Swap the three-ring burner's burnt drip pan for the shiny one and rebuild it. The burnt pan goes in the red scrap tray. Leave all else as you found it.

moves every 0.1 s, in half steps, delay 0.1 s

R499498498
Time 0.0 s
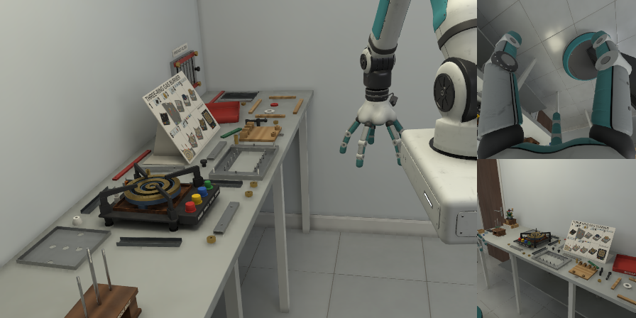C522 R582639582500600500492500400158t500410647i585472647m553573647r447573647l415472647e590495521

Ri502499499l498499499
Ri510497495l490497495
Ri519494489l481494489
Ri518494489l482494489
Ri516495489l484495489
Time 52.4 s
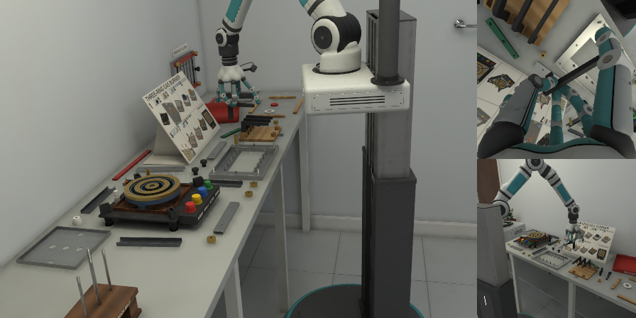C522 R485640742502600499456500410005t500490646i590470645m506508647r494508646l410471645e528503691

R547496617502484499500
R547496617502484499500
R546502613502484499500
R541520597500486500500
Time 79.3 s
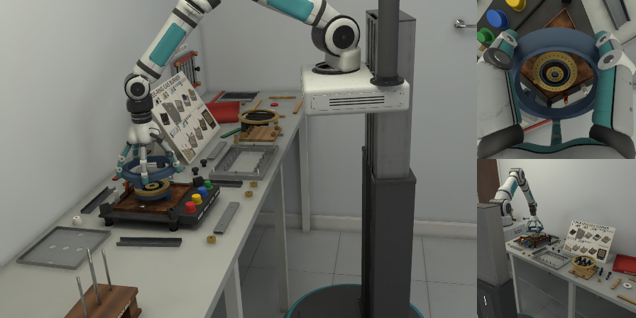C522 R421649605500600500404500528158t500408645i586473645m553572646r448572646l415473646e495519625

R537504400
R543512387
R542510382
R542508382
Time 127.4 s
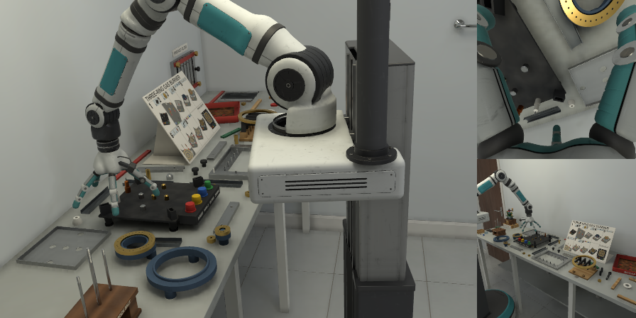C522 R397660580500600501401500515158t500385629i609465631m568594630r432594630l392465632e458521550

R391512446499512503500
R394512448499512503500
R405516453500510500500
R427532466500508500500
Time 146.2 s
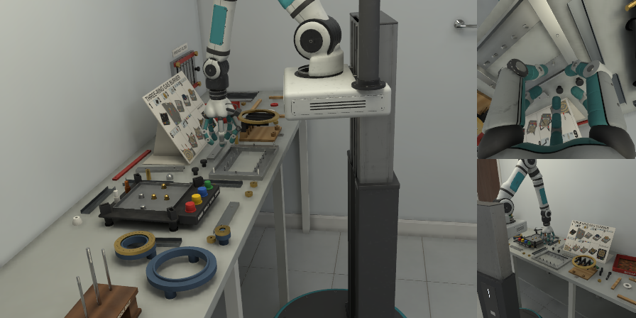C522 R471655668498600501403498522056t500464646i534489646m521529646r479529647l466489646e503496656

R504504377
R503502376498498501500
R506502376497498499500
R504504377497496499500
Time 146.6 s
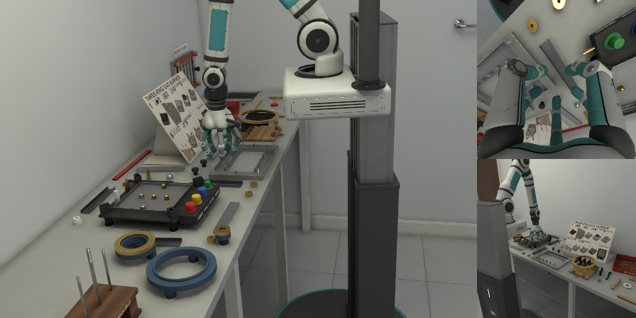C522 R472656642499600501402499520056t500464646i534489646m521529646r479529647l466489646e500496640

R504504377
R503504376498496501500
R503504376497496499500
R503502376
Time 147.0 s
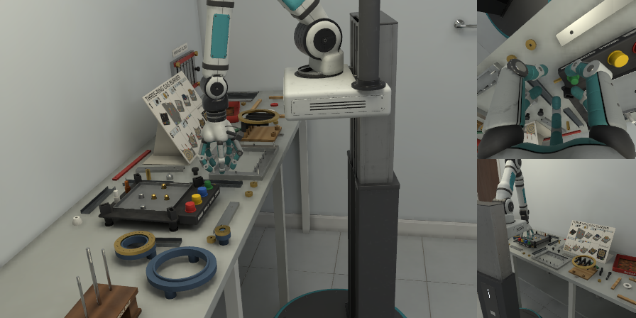C522 R472657618499600502402499518056t500464646i534489646m521529646r479529647l466489646e500496626

R504502377497498499500
R504502377497496499500
R501504377497496499500
R500502375
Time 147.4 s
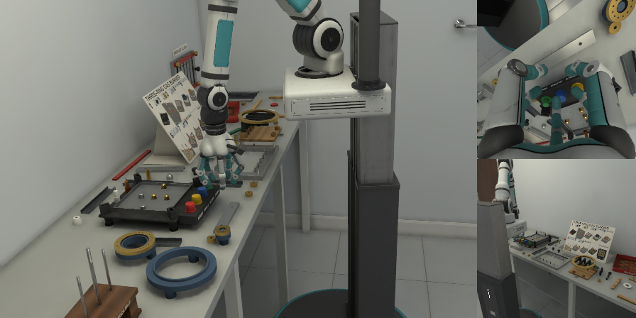C522 R473658588499600501401499515056t500464646i534489646m521529646r479529647l466489646e503500607

R502502379497498499500
R503504383497496499500
R502508393
R503520418499498498500
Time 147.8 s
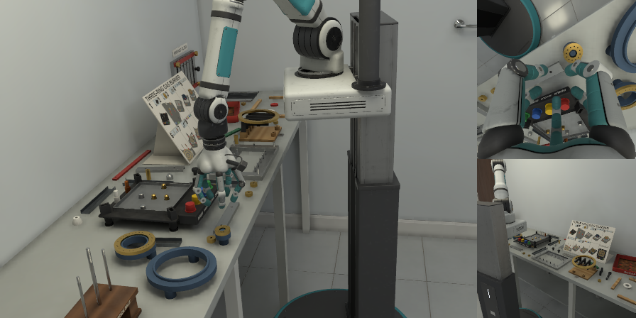C522 R473660563500600501401500513056t500464646i534489646m521529646r479529647l466489646e506505594

R502534447
R502538473
R501532490
R502516499
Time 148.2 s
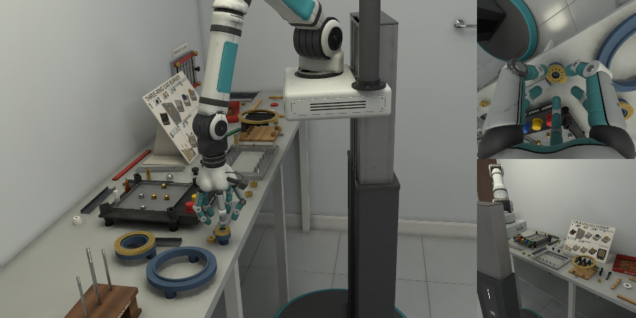C522 R473666555501600501401500513056t500464646i534489646m521529646r479529647l466489646e504511588

hold
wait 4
R502498503
hold
R500498504
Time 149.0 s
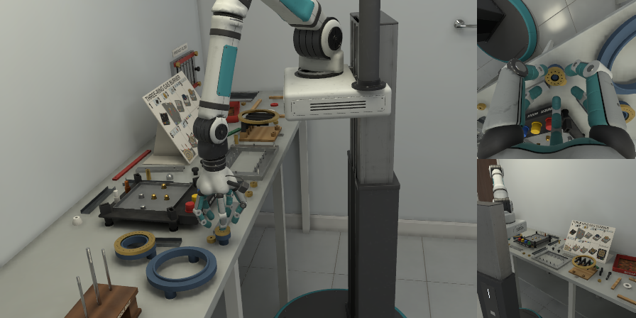C522 R473668555500600500401500513056t500464646i534489646m521529646r479529647l466489646e503513587

hold
hold
hold
R504512502
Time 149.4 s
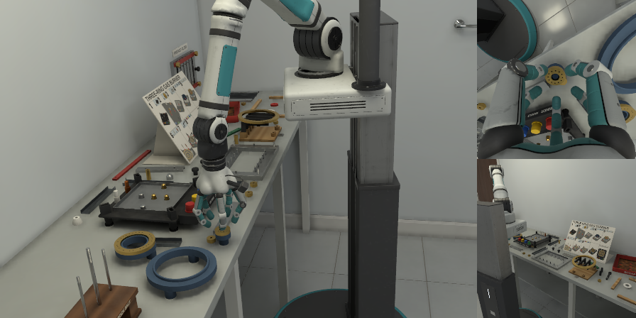C522 R473668555500600500401500513056t500464646i534489646m521529646r479529647l466489646e503513587

R505526504
R505536504
R501538502
R502536503
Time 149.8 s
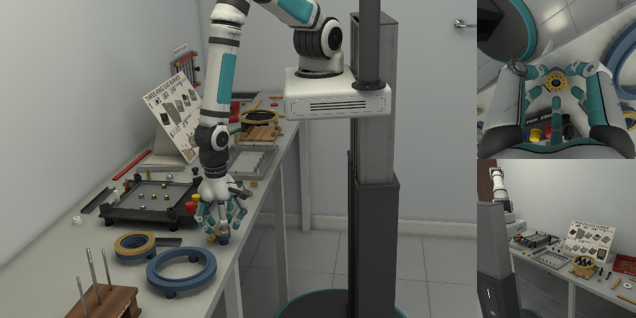C522 R473675555500600500401500513056t500464646i534489646m521529646r479529647l466489646e500518584

R502528503t500501500i499500500m500499500r501498500l501501500
R501514502t500505500i495501500m498497500r503496500l504502500
Rt500508500i492502500m496494500r505493500l507503500
Rt500511500i490503500m494492500r507491500l510503500
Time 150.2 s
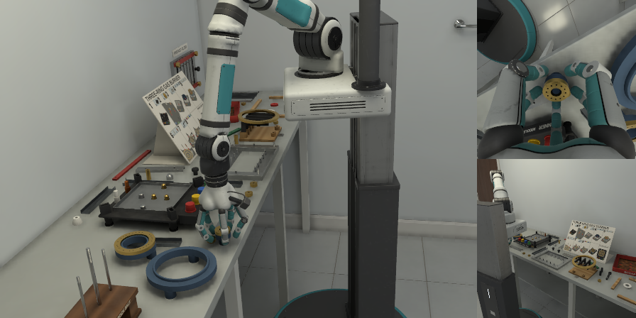C522 R473679555500600500401500513049t500468646i531490647m520527646r481526647l469490646e499522582

Rt500511500i489504500m493491500r507491500l511503500
Rt500502500i495502500m494492500r503495500l506502500
R503498501t500501499i498501499m499500500r502498499l501500500
Rt500515492i480506489m489485490r513482488l519506489
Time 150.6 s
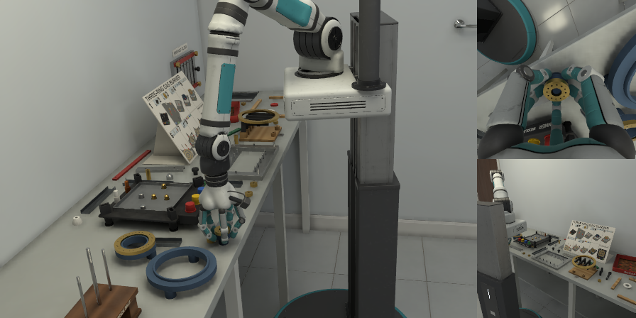C522 R473679555500600500401500513038t500473648i526492648m515521648r484522648l474492648e499521582

Rt500529483i464511474m480471475r523468473l535512474
Rt500537474i454514459m473463461r529461458l545515460
R501494502i455514461m474464463r528461460l543515462
R501484502t500535476
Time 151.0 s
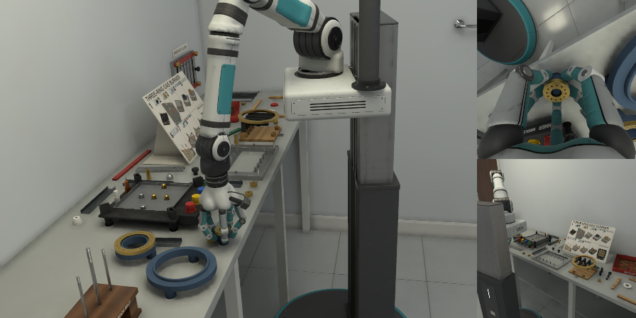C522 R473679555500600500401500513034t500475646i524493646m514520645r486521646l477492645e499521582

R501470502i456513462r526461460l542515463
R502450503
R500436504
R493426511
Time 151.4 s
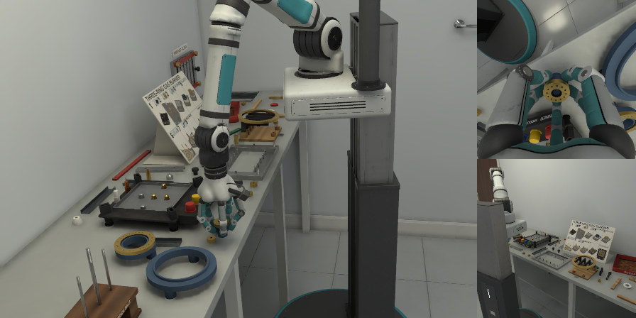C522 R473670556500600500401500513034t500475646i524493646m514520645r486521646l477492645e502514586

R482424520
R467436537
R449454555
R434472572i455512462
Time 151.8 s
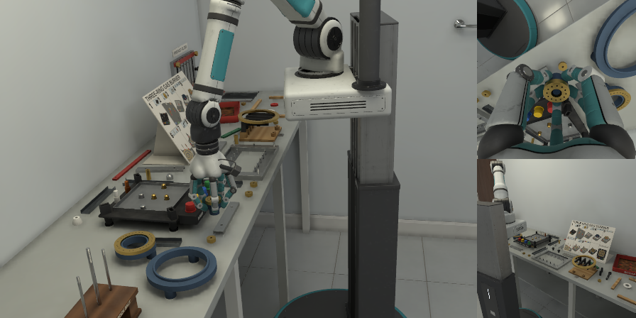C522 R468658561500600500401500513034t500475646i524493646m514520645r486521646l477492645e505506593

R423484581
R418490584
R417490587
R417490587
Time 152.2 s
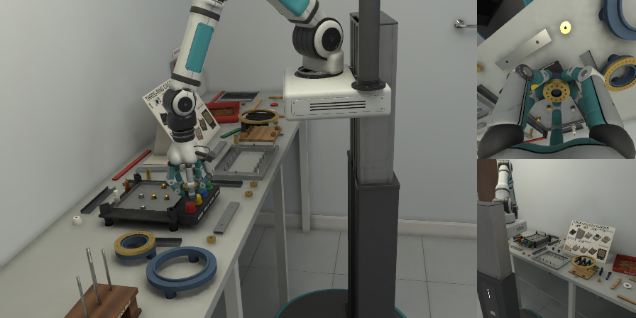C522 R451655578501600500401501513034t500475646i524493646m514520645r486521646l477492645e498505604

R419488585
R419488585
R421488584
R426492579
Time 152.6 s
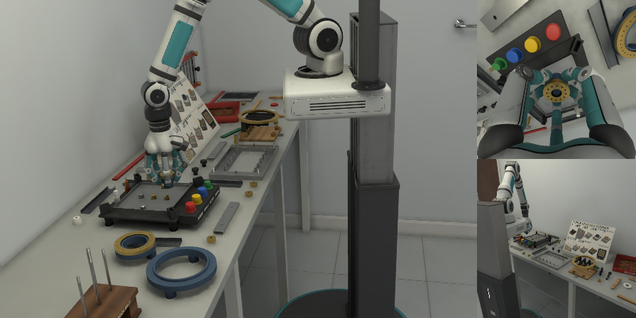C522 R430652599501600500401501513034t500475646i524493646m514520645r486521646l477492645e489508618

R436494568i455511462m475463463l542516463
R453506550
R472522531
R489538516
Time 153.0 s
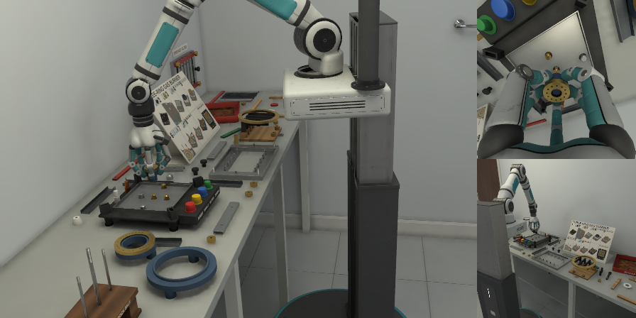C522 R419655610501600500401501513034t500475646i524493646m515520645r486521646l476492645e483513623

R497544507
R501540502
R503530501
R503514501i455511462r525460460l542515463
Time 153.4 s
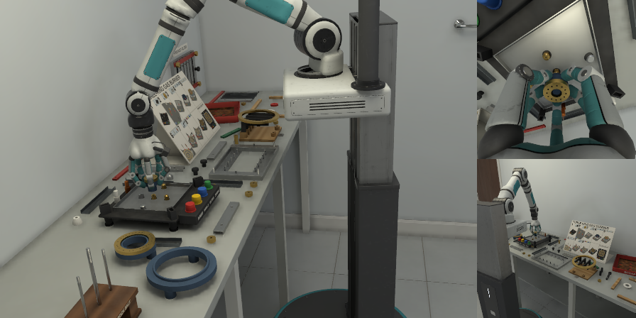C522 R419664611501600500401501513034t500475646i524493646m515520645r486521646l476492645e479519623

hold
hold
hold
R504498502
R504502502
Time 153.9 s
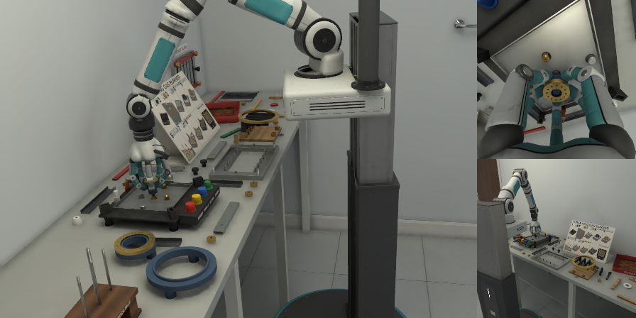C522 R419664611500600500401500513034t500475646i524493646m515520645r486520646l476492645e478520623

R501506502
R501506502
R503506501
R504506502
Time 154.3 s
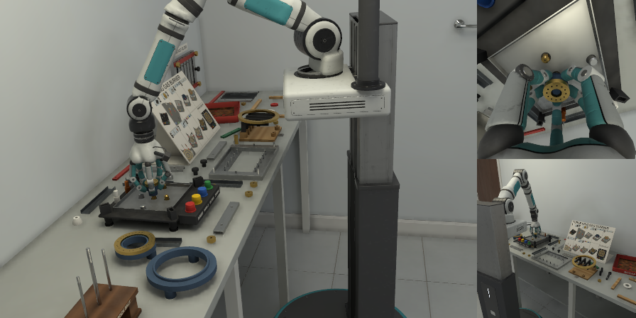C522 R419666611500600500401500513034t500475646i524493646m515520645r486520646l476492645e478520622

R504508502
R502508503
R501506502
R501504502
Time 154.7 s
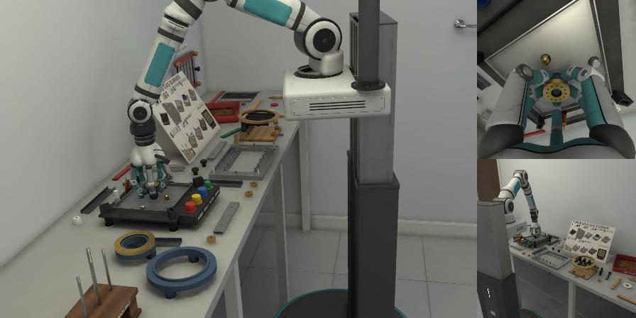C522 R419668611500600500401500513034t500475646i524493646m515520645r486520646l476492645e477522622

R503504501
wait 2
R502500503t500527484i463509474m479470475r521467473l535513475
Rt500510496i486503494m492489494r508487494l513505494
Rt500499500i499500500m500500501r500500501l500500501
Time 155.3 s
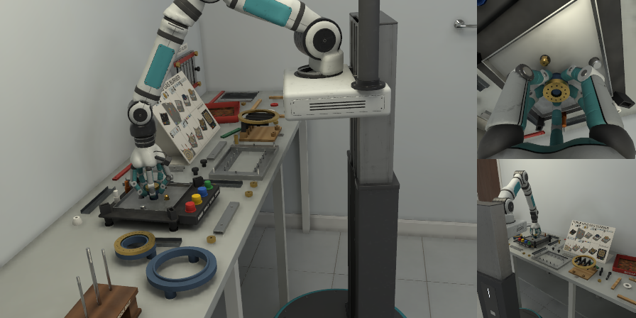C522 R419669611500600500401500513034t500475646i524493646m515520646r486521646l476492646e476523622

Ri501500500m500501500r500501500l499500500
R503502501t500500499m500500499r500500499
Rt500500499i500500499m500500499r500500499l500500499
Rt500498499i501499499m501501499r499501499l498500499
R504498502t500493500i506497499m504506500r495506499l494498499
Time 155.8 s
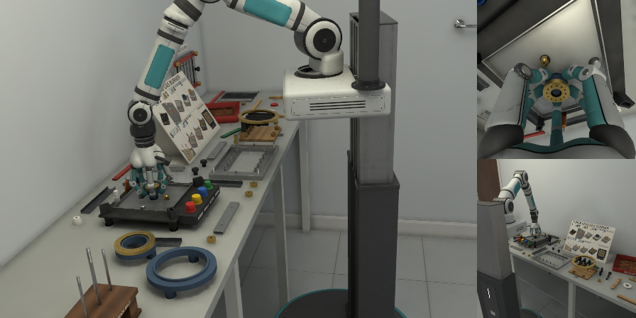C522 R419669611500600500401500513039t500472646i527492646m516522646r485523647l474491646e476523622

R504484502t500492500i507497500m505507500r494507499l492498500
R503468501t500497501i503499501m502503501r496503500l497499501
R502448499t500497501i503499501m502503501r497503501l496499501
R501438494t500495501i505498501m503504501r497504501l495498501
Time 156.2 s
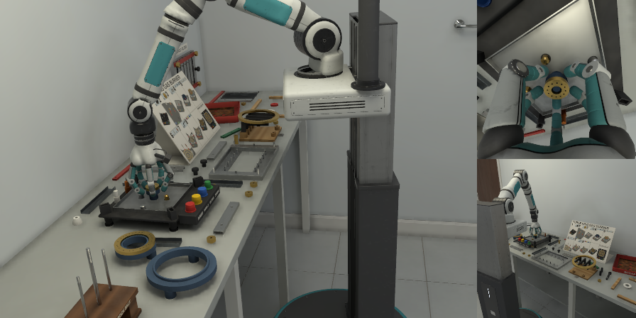C522 R419666611500600500401500513053t500465646i532490646m520527646r480528646l468490646e478521622

R500446477t500491500i508497500m505507500r495506500l492497500
R500464455500496500500t500489500i511496500m507509500r494508500l490497500
R499484426500494500500t500489500i511496500m507510500r493509500l489496500
R497500401500492500500t500489500i512496500m507510500r493510500l488496500
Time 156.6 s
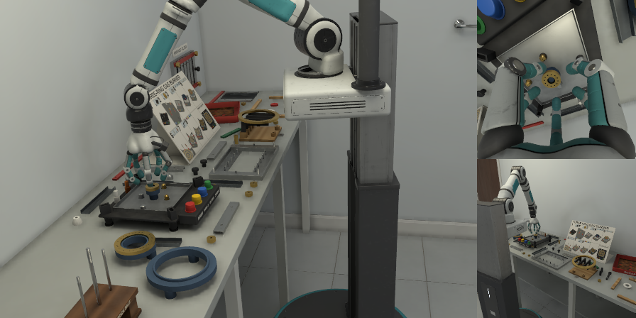C522 R419655603500600500401500511070t500456647i540487647m525534647r475534647l460487647e483515618

R497508384500492500500t500489500i512496500m507510500r493510500l488496500
R498508379498492501500t500488500i512496500m507510500r493510500l488496500
R497506377498490501500t500488500i512496500m508510500r493510500l488496500
R498508379498490501500t500488500i512497500m508510500r493510500l488496500
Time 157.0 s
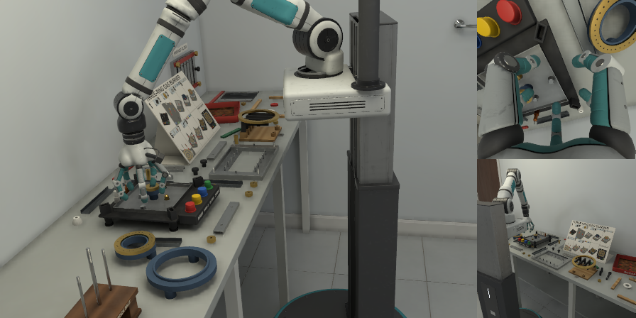C522 R417657578500600501400500505098t500442647i554482647m533545647r467545647l446482647e483522605

R498508383498492501500t500491500i510497500m506509500r494509500l490497500
R498510391498492501500
R500522416498494501500m502503500
R500536443498496501500
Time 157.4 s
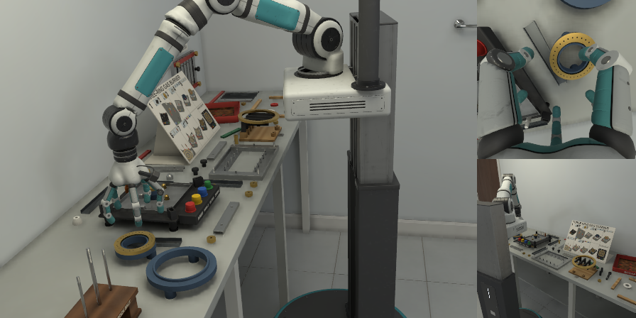C522 R416660553500600501400500499120t500432647i565479647m540555647r460555647l436479647e483532593

R499538472
R501532490497498499500
R503516501
R502504503500500500500
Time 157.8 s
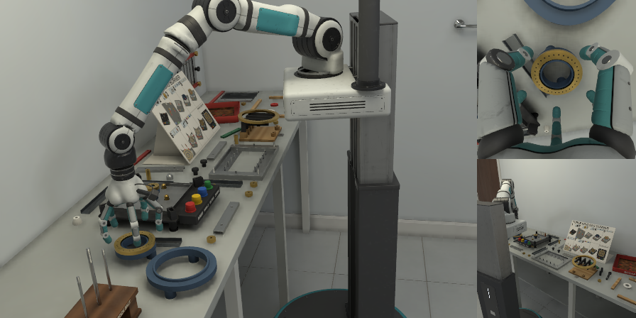C522 R416668547500600500400500497121t500432647i565479647m540555647r460555647l435479647e481539591

hold
hold
R501510502
R499524503
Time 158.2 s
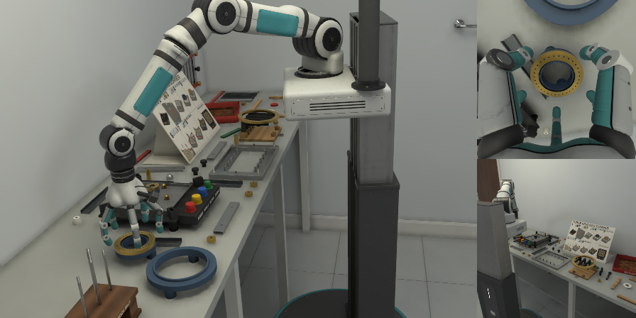C522 R416668547500600500400500497121t500432647i565479647m540555647r460555647l435479647e481539590

R499536503
R499538503
R501534502
R501526502t500504500i499500500m500499500r500499500l501500500
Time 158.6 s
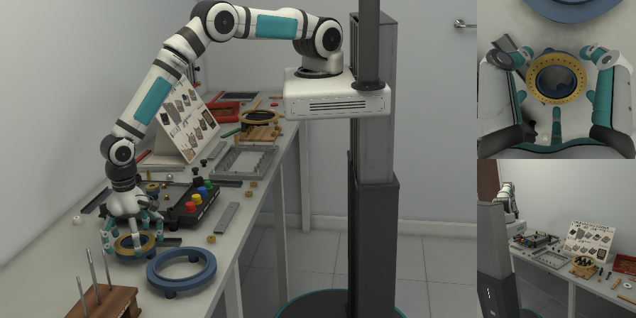C522 R415676547500600500400500497121t500432647i565479647m540555647r460555647l435479647e479547590

R504514502t500507500i496501500m498497500r502496500l504502500
Rt500510500i493502500m495494500r505493500l508503500
Rt500510500i490503500m494492500r506491500l510503500
Ri490503500m493491500r507491500l511503500
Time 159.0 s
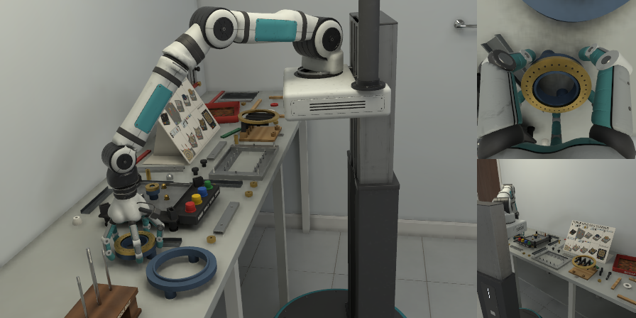C522 R416679547500600500400500497110t500439647i561480647m538552647r463551647l440481647e479548589

R501498502t500493500i489504500m493491500r506492500l510503500
Rt500502500i491503499m494492499r506491499l510503499
Rt500520497i470510493m481474493r519474493l531510493
Rt500537491i451517481m470459481r531459481l550517481
